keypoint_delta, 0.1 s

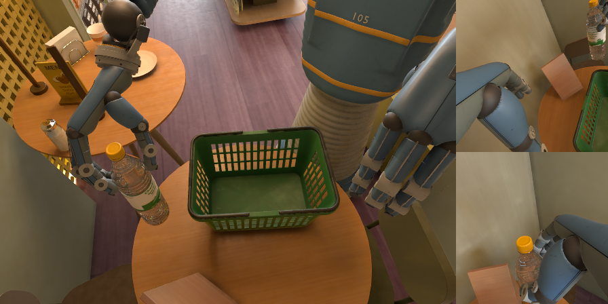R -246 512 304, 35 77 -53, -83 -1 -55, 66, tips 25 29 198, 37 121 200, 7 121 200, -22 115 194. L 256 438 281, 0 100 0, 63 0 78, 154, tips 27 17 196, 37 -167 198, 7 -168 200, -22 -169 194. Camera 994, -5 83 56, 100 7 0

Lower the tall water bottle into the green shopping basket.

R553473526493499500522500510t504522496i500486498m500491498r500501500 L501500500500500500500499500
